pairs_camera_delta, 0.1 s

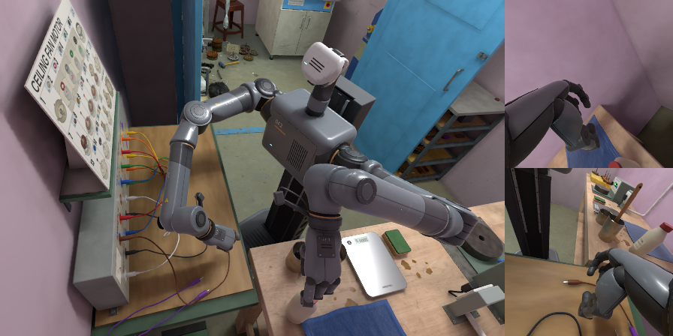R -106 243 936, -22 47 85, 96 26 10, 18, tips 17 23 108, 26 70 109, 6 44 75, -13 41 66. L 111 243 577, -9 76 65, -2 -65 76, 18, tips 18 -22 107, 26 -70 109, 6 -44 75, -13 -40 67. Base. Camera 951, 16 -66 -74

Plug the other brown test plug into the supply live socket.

R: position x=+6 y=+16 z=+16 rotation rx=-2.8 ry=+12.3 rz=+2.8 grip=+1 thumb thumb_x=+0 thumb_y=+0 thumb_z=+0 index index_x=+0 index_y=+0 index_z=+0 middle middle_x=+0 middle_y=+0 middle_z=+0 ring ring_x=+0 ring_y=+0 ring_z=+0 | L: position x=+0 y=-1 z=+0 grip=+1 thumb thumb_x=+0 thumb_y=+0 thumb_z=+0 index index_x=+0 index_y=-1 index_z=+0 middle middle_x=+0 middle_y=+0 middle_z=-1 ring ring_x=+0 ring_y=+0 ring_z=+0 | base forward=+0 left=+0 turn_left=+0.0
